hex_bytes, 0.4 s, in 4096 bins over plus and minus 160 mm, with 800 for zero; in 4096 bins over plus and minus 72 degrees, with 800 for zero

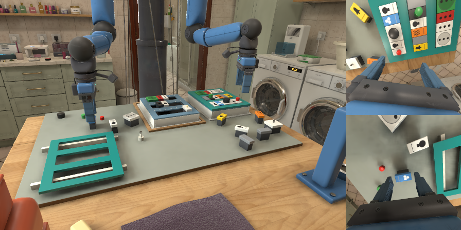R -281 323 702, 0 100 0, 25 0 -97, 58. L 296 263 885, 0 100 0, 3 0 100, 94. Base. Camera 386, 1 41 91, 100 -2 0

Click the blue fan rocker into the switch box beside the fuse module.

8097F987F800800800AC5800800800800800800000800800800
